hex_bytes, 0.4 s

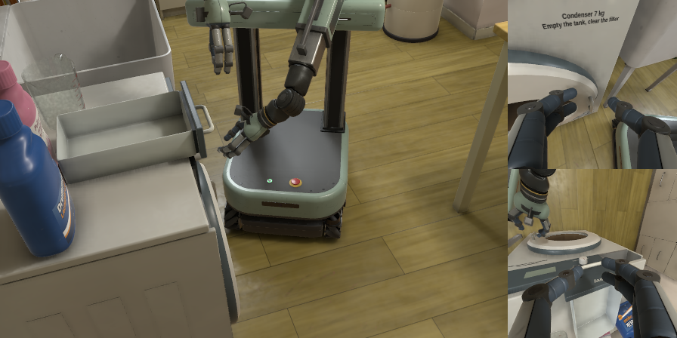R -111 618 1021, 1 90 -44, 32 -42 -85, 26, tips 0 -22 145, 12 21 146, -12 21 146. L -129 950 1136, -76 64 10, 12 -1 99, 44, tips 0 31 145, 12 -30 147, -12 -30 146. Camera 1596, -4 68 73, 100 5 0

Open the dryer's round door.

80D801803800800800CBB8008008008008008008008008007F58148297FD7EF80EA5E800800800800800800800800800
